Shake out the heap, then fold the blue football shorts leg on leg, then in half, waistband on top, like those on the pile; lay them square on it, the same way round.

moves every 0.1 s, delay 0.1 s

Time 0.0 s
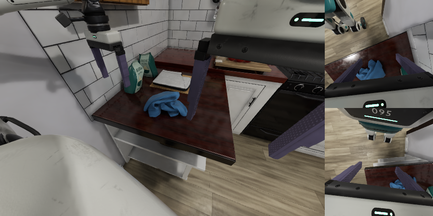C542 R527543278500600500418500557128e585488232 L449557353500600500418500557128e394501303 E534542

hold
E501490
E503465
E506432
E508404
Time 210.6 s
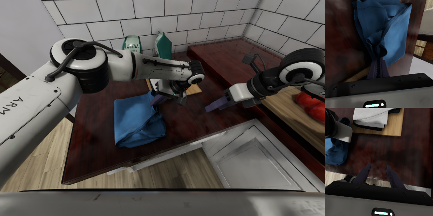C552 R554595322473591530594517531060e628547254 L486608339442580516419446478007e459533299 E500552

L505504501
hold
L501500500
hold
hold
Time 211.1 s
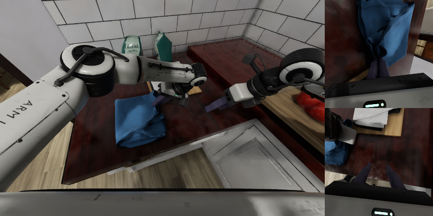C552 R554595322473591530594517531060e628547254 L487609339442580517419445479007e461534298 E500552

hold
hold
L500499500500500500505
hold
L500500500500500500510
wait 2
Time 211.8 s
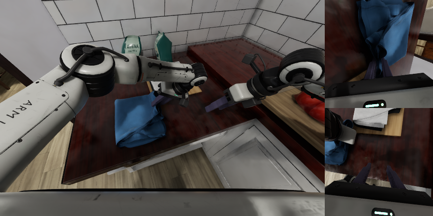C552 R554595322473591530594517531060e628547254 L487609339442580517419445479017e461534298 E500552

hold
L500500500500500500509
hold
hold
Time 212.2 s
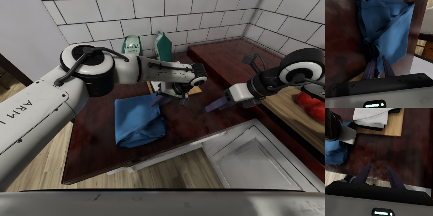C552 R554595322473591530594517531060e628547254 L487609339442580517419445479026e461534298 E500552

hold
L503499501500500499500
L509498502501500497500
L514498503501500495503
L515497503502500494500
L515496503502500494500
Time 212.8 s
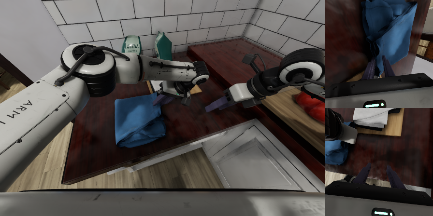C552 R554595322473591530594517531060e628547254 L492609340446582518416450478026e462533298 E500552

L515495502502500493500
L514494502502500491500
L514493502502500491500
L512488498502499490505
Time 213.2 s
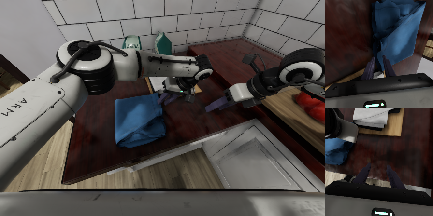C552 R554595322473591530594517531060e628547254 L498606341456588521411461477029e460531299 E500552

L507478492502499488500e474480505
L502469487502500487506e464473504
L500466485501500486500
L500472487500499489500
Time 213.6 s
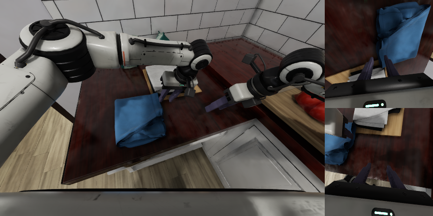C552 R554595322473591530594517531060e628547254 L501595337473593524405479475040e445521300 E500552

L500487494
L500498499
L500501500500500500500
L500500500
